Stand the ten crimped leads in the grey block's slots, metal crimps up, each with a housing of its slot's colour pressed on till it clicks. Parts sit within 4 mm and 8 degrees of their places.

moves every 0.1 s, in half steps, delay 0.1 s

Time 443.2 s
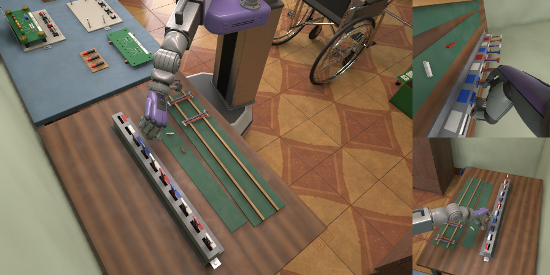C554 R463680382439573470541497409010t517527604i517569605m506536587r491531578l482532570e485637446

hold
hold
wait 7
R496502501
R490506499
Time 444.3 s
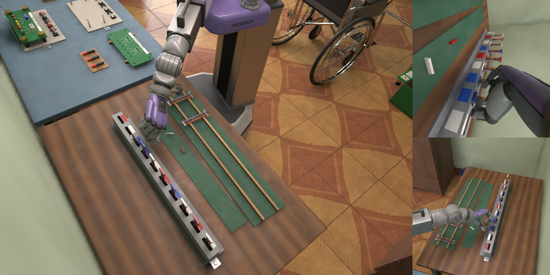C554 R462681382436571470540497408010t517527604i517569605m506536587r491531578l482532570e487640446

R486510497
R489510496
R489512496
R491510497
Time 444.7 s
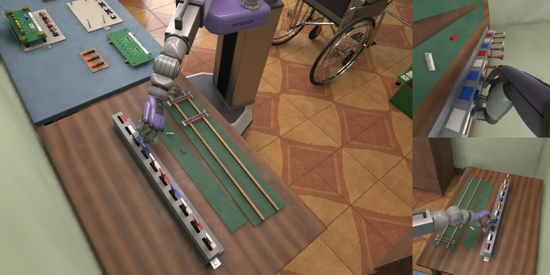C554 R460683381436571470540497408010t517527604i517569605m506536587r491531578l482532570e485642445

R492506499
R496502501
R497500501
hold
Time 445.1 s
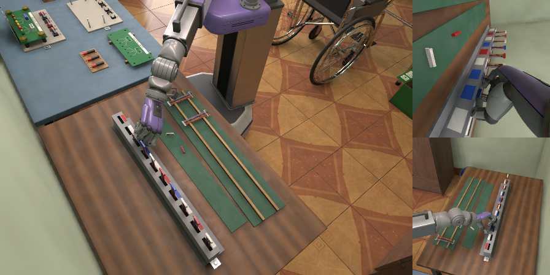C554 R459685380436571470540497408010t517527604i517569605m506536587r491531578l482532570e483643444

Rt500503500i500496500
Rt500505500i501495499
Rt500501500i500499500
Rt500502499i500498499m500499497r500499497l501499499
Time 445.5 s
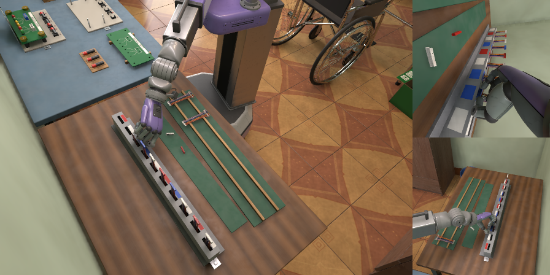C554 R459685380436571470540497408005t517530604i518565605m506536587r491531578l482532570e483643444

Rt500498500m500501500r500500499l501500501
Rt500502500i500498500m500501500
Ri500498499m500500501r500500499l500500501
Rt500503499i500497499m500498496r500499496l501499497
Ri501496499
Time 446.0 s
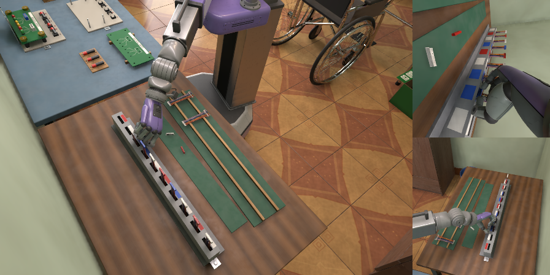C554 R459685380436571470540497408005t517530604i518565605m506536586r491532578l482532570e483643444

Ri501496498m500498496r500499496l502499496
Rm500498496r500499496l501500496
Rm500499496r500499496l501500497
Rm500499496r500499496l501500497
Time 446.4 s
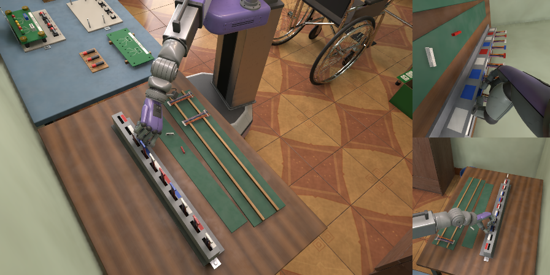C554 R459685380436571470540497408004t517530604i518564605m506534582r491530574l483531566e483643444

Rt500504498i500496498m500500497r500499496l501500498
R499496502i501495498m500500497r500499496l501500498
R501490503m500500497r500500496l501500498
R508482507i501495498m500500496
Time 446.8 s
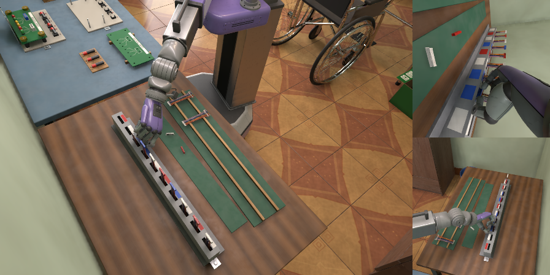C554 R459685380436571470540497408003t517530604i518565605m507533577r492529570l483531561e483643444

R517478512500502500500r500500497
R524482523500506500500r500500497
R530490537500510500500
R532504557500514500500
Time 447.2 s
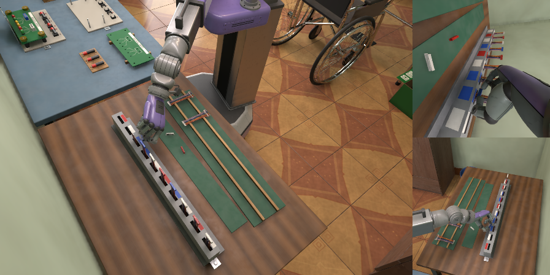C554 R461682382436571471539497408003t517531604i518565605m507533573r492529567l483530559e486640446

R532514574500516500500
R530526582500516500500
R524532580500516500500
R518536567500516500500
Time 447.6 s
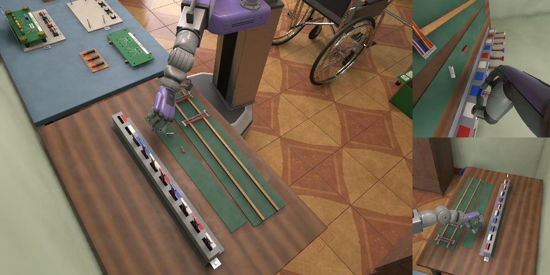C554 R467684395433571477530497405003t517531604i518565605m507533573r492529567l483530559e495642457

R514538551500516500500
R508536534500514500500
R504530520500510500500
R501518509500506500500
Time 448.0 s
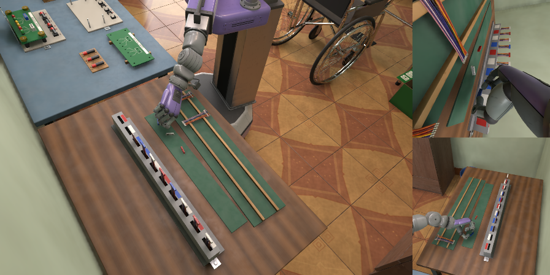C554 R470691406431570483520497402003t517531604i518565605m507533573r492529567l483530559e500648465

hold
hold
hold
hold
hold
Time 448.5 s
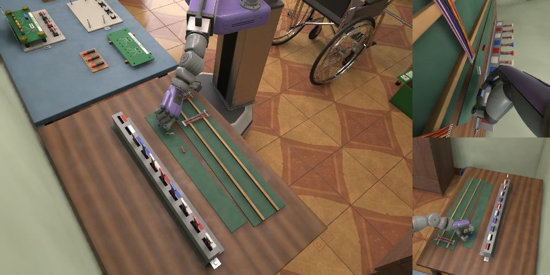C554 R470694407430570485518497402003t517531604i518565605m507533573r492529567l483530559e501650465

hold
R499504502
R499510502
R499514502
R499510502
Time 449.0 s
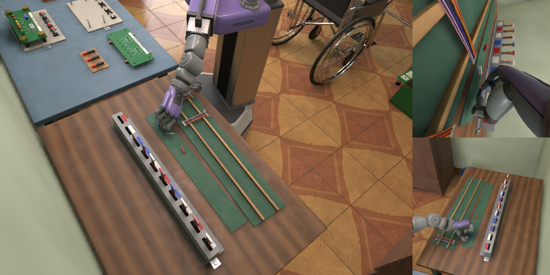C554 R470695407430570485517497402003t517531604i518565605m507533573r492529567l483530559e501651465

hold
hold
hold
R500500500t501503499i500496498
Rt501502499m500500502r499500500l500501502
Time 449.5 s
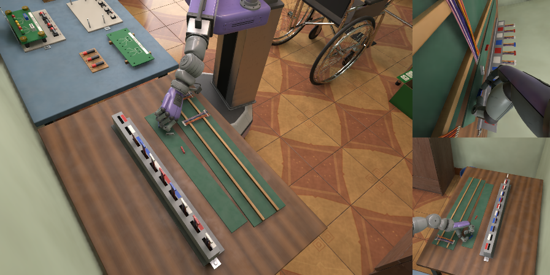C554 R470696407430570485518497402003t517531604i518565605m507533573r492529567l483530559e501652465

R499500502i500497499m500500503r499501501l500501503
Rt500501499i500498499l500500502
R501500503t500501500i500499500m500500499r500500499l501500500
Rt499500500i500501500l501500499
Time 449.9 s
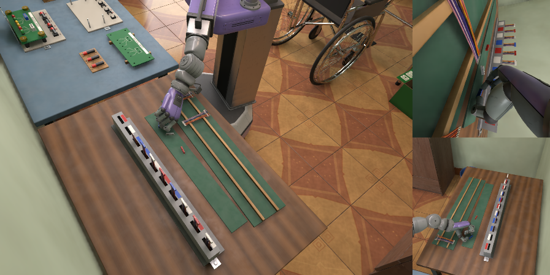C554 R470697407430570485518497402003t518530604i518565605m507533575r492530569l482531561e501652465

Rt500499500m500500498l501500499
Rt500498500i500501500
Rt500498500i500502500m500500505r500500503l500500504
Rm500501507r500502505l500500506
R499496502m500503509r500502505l500501505
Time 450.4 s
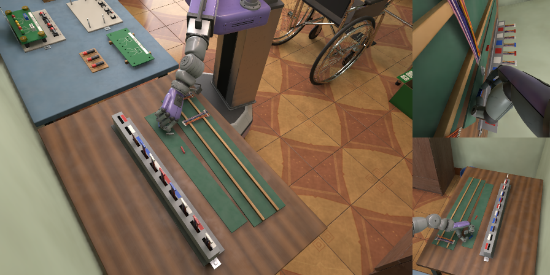C554 R471697407430570485518497402006t518529604i518566605m507533575r492529568l483531560e501653465

Rm500503508r499502504l500501505
R503492503m500501505r499501503l500502504
R509488503m499501503l500501502
R511472504r500500501l500501502
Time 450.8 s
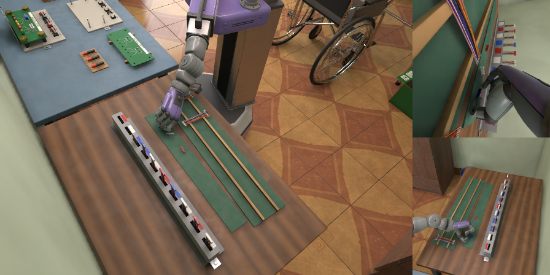C554 R471697407430570485518497402008t518528604i518567605m507536584r491532574l482531566e501652465

R508460503m500501501r500500501
R503466503
R501482503m500500501r500499501l500500502
hold
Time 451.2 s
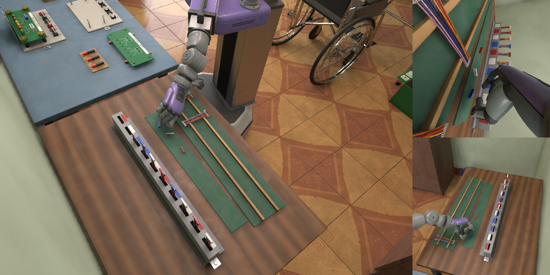C554 R472691407431570485517497402008t518528604i518567605m506536586r491532577l482532568e503647466

hold
Rl501500501
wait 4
R497486501502502488500t499498500i499501500
R496474501504502474500
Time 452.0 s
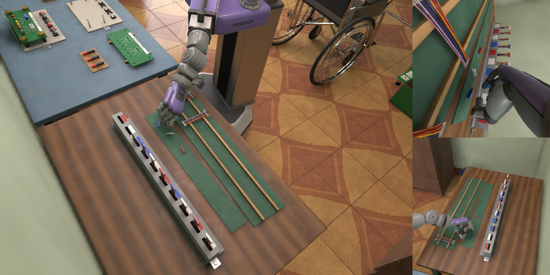C554 R473690407431571485517497402009t518528604i518567605m506536587r491531578l482532570e503647466

R492468499506504464500t500499500
R492476497505504460500i500501500
R492484497505504460500
R492492497503504459500
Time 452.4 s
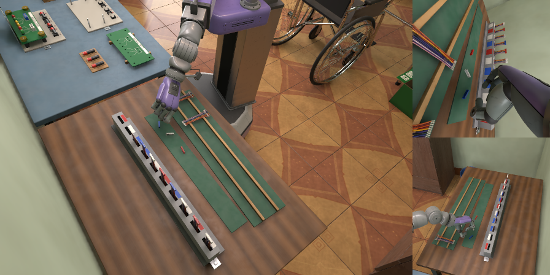C554 R472686407449585490514497401011t517527604i517569605m506536587r491531578l482532570e497639464

R490500499504504457500
R490508499504504457500
R490514499504504457500
R492520499503504459500
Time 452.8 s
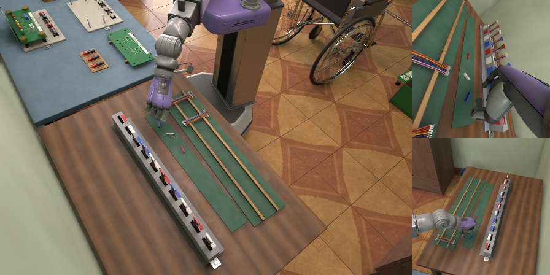C554 R471687406474596493511496401011t518527604i518569605m506536587r491531578l482532570e486636461

R492524499503504461500
R494524500503502465500
R496516501501502477500
R497506501
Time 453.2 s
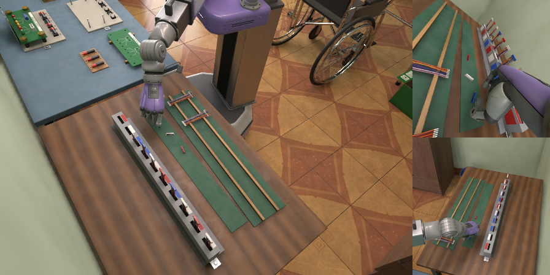C554 R471691406496600496508496400011t518527604i518569605m506536587r491531578l482532570e476639459

hold
R499498502500500500500
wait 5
R503510503
R503522505
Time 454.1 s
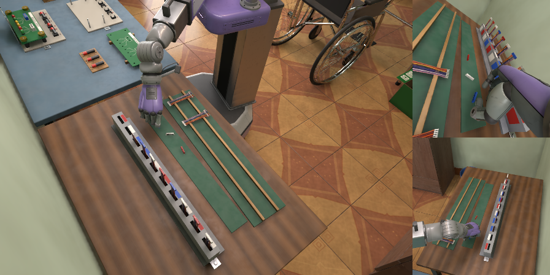C554 R471692406500600496507496400011t518527604i518569605m506536587r491531578l482532570e474640459

R503526505
R501520503
R499512502
R499506502
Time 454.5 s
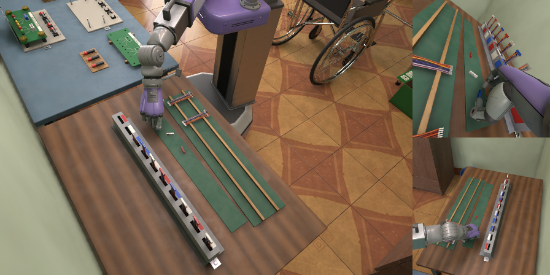C554 R471697406500600496507496400011t518527604i518569605m506536587r491531578l482532570e474643459

R499502502
hold
Rt500504500i500497500
Rt500505500i500495500
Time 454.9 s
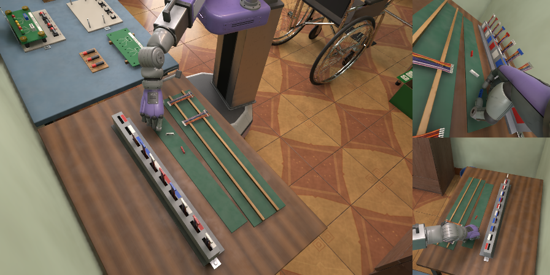C554 R471698406500600496507496400011t518527604i518569605m506536587r491531578l482532570e474644459

Rt500503500i500498500
Rt500501499i500498499m500500498r500500498l501500500
Rt500502498i500498498m500498496r500499496l501499497
Ri500497499m500498496l501499496
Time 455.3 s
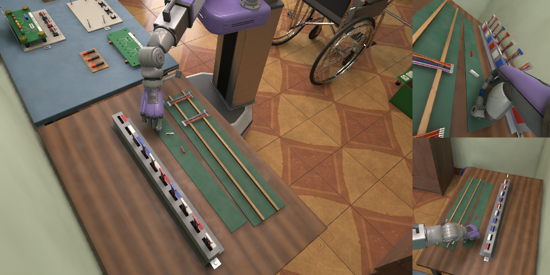C554 R471698406500600496507496400005t517530604i518566605m506536586r491531577l482532570e474644459

Rt500503499m500498496r500499496
Rm500498496r500499496l501500497
R499496502i500497499m500499496r500499496l501500497
Rm500499496r500499496l501500497
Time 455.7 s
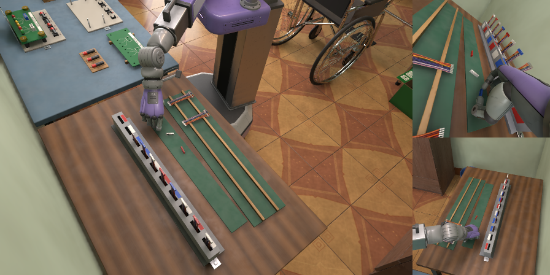C554 R471698406500600496507496400004t517531604i518565605m506533580r492530573l482531565e474644459

Rr500499496l501500498
Ri501496498m500500497
hold
Rt501504499i501495498r500501498
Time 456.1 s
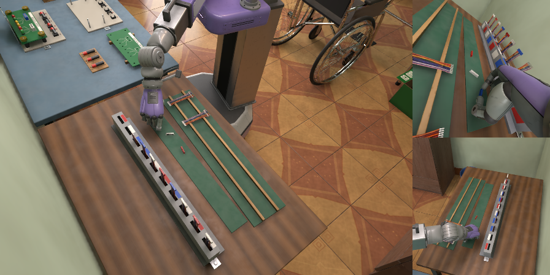C554 R471698406500600496507496400003t517531604i518565605m506533576r492529570l483531562e474644459

R499494502t501507498i501492497m500500499l501500499
R499488502t501509496i502491495m500500497r500500497l501500498
R500474500500498500500m501500496r500499496l501500497
R501458498499496504500i501491496r500500496
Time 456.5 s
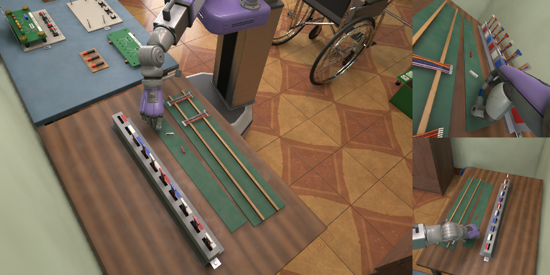C554 R471696406500600496507496400003t518530604i518565605m506533574r492529568l483531560e474643459

R499440491497490508500m500499497r500500496l501500498
R495426484496484513500
R489414469494478517500
R484410454493474521500t500508497
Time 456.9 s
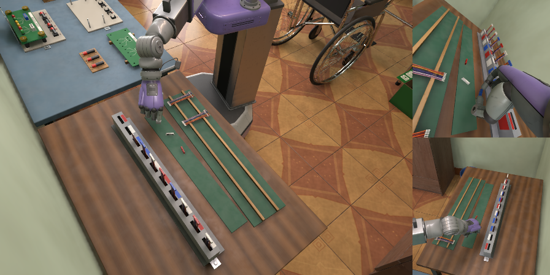C554 R470685404494600494515495401003t518531604i518565605m507532570r492529565l483531557e474635458

R477418442492472523500i501492496
R473432436490472524500
R470448437489472521500
R469464441487474519500
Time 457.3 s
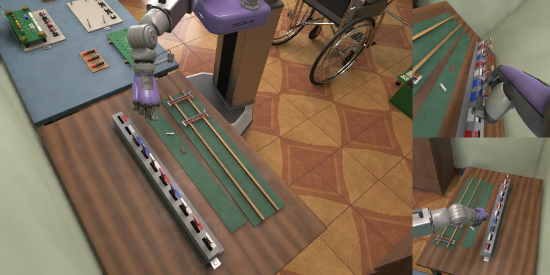C554 R466671394483598488532494405003t518531604i518565605m507532570r492529564l483530557e471623449

R469478447488476517500
R472490457488476517500t500507497
R476500471489480515500
R481506481492484512500
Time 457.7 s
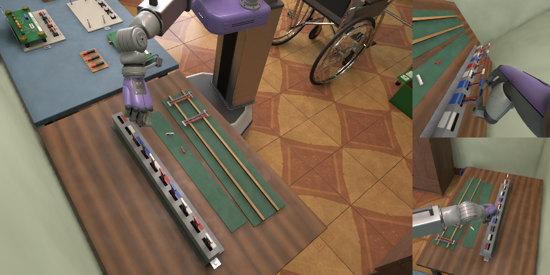C554 R460666383474594477548492413003t518531604i518565605m507532570r492529564l483530557e466620441

R488504492496492507500
R496500499497496503500
R499498502
hold
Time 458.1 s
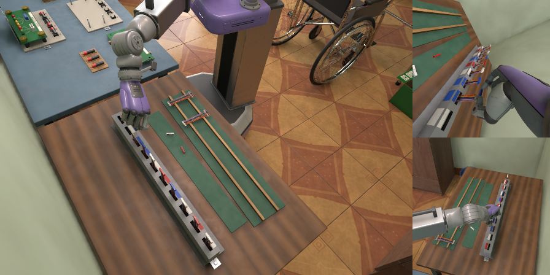C554 R458667380471591471555492417003t517531604i518565605m507532570r492529564l483530557e464622439

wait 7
R498502499496500507500
R492506497491500514500
R491508495490502518500
R489508494489502520500
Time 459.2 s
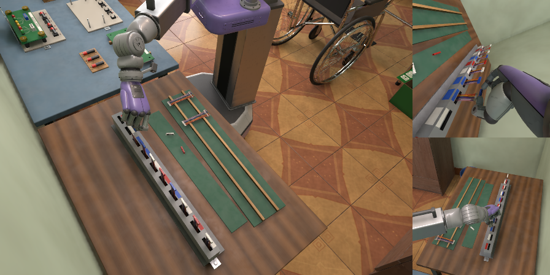C554 R457668379467589469555491417003t517531604i518565605m507532570r492529564l483530557e464623440

R493508496484500524500
R494510498481500525500
R497510501485500518500
R499510502
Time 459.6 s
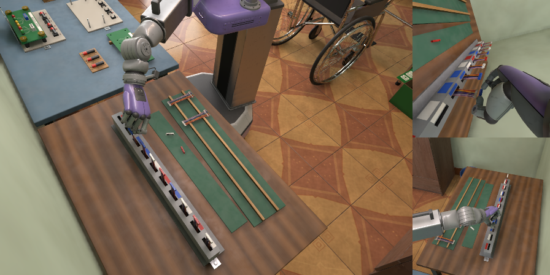C554 R455669378456581462556492417003t517531604i518565605m507532570r492529564l483530557e468628442

R503506503
R506502506
R508498509
R508498509
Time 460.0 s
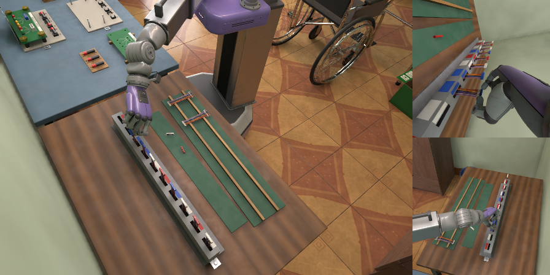C554 R455671378452577459556491418003t517531604i518565605m507532570r492529564l483530557e470631444

hold
hold
R499492502503500497500
R499484502506500494500
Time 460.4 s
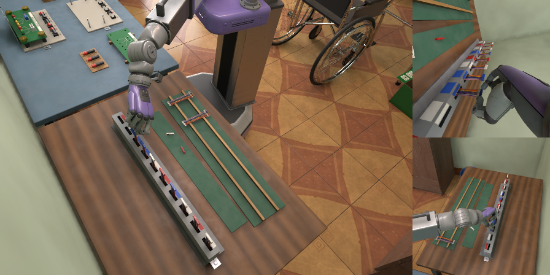C554 R456671378452577459556491418003t517531604i518565605m507532570r492529564l483530557e471631444

R501480503511500487500
R504480506513500479500
R504482506517500474500
R504486506516500476500
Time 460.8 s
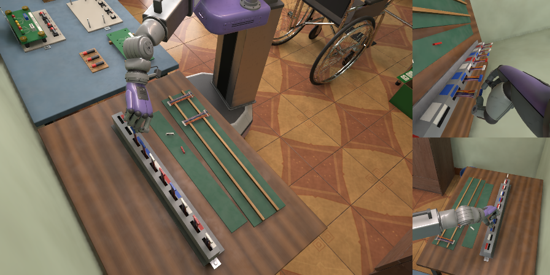C554 R457669379458583464555492417003t517531604i518565605m507532570r492529564l483530557e468626442

R501488503511500485500
R501494503
hold
hold
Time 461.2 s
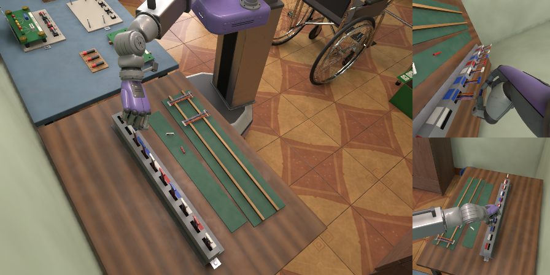C554 R457667380468590471555493417003t517531604i518565605m507532570r492529564l483530557e465622439

hold
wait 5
R503506505490502511500
R506514506482502523500
R506520508475502532500
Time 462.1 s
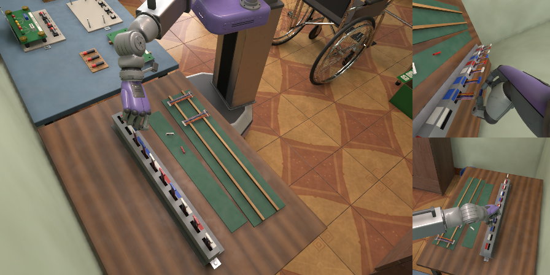C554 R457668379466589469554492416003t517531604i518565605m507532570r492529564l483530557e466623440

R503516505477500532500
R499510502484500522500
R498504499
hold
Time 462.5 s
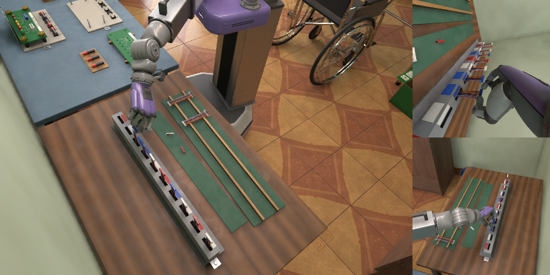C554 R457671380450576458556491417003t517531604i518565605m507532570r492529564l483530557e473631446

R496500501
R497498501
R500498500
Rt501507497i501493497
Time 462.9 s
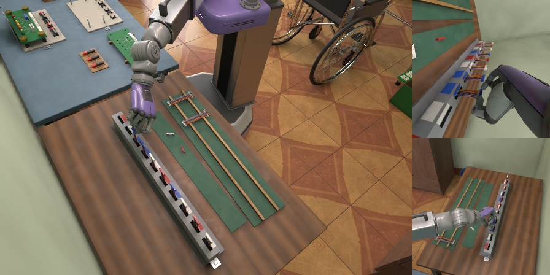C554 R457671379449575457556491417003t517531604i518565605m507532570r492529564l483530557e473632446

R500498500
hold
hold
hold
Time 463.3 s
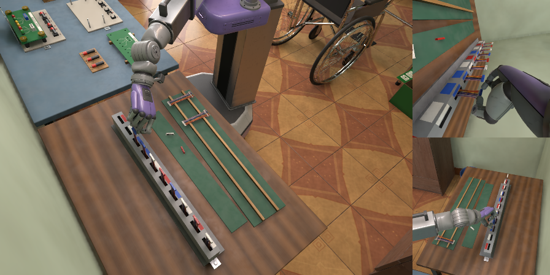C554 R457671379449575457556491417003t518531604i518565605m507532570r492529564l483530557e473632446

R499498504
hold
R499498502
hold
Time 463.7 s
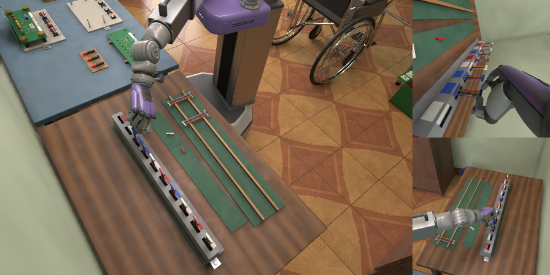C554 R457671379449575457556491417003t518531604i518565605m507532570r492529564l483530557e472632446

R503496499
hold
R503498499
hold
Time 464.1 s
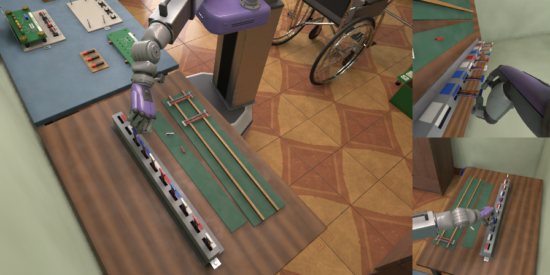C554 R457671379449575457556491417003t518531604i518565605m507532570r492529564l483530557e473631446

hold
hold
hold
R499496502501500496500
